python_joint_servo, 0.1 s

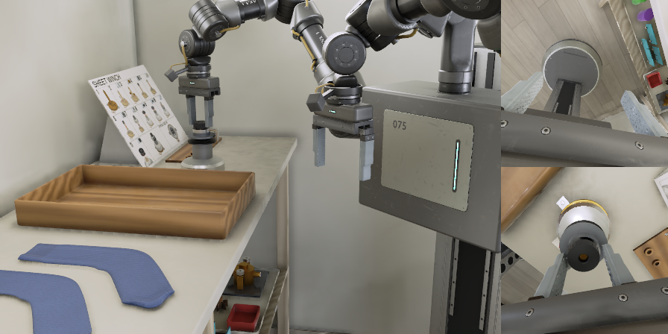R joints 11 138 -25 105 -67 43 -98, 276 -630 159, 0 0 -100, 28 -96 0, 50. L joints 144 -3 -95 113 -56 45 -143, 314 -43 169, 0 0 -100, 0 -100 0, 110. Torso joints 564. Base. Camera 1045 721 468, -55 -79 -27, -82 57 -2
right.servo_j([0.190, 2.407, -0.443, 1.828, -1.165, 0.743, -1.714])
right.gripper.move(0.050)
left.servo_j([2.505, -0.046, -1.659, 1.966, -0.984, 0.786, -2.495])
left.gripper.move(0.110)
torso.move(0.564)
base.move(0.000, 0.000, 0.000)

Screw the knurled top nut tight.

right.servo_j([0.191, 2.408, -0.448, 1.827, -1.154, 0.748, -2.008])
right.gripper.move(0.035)
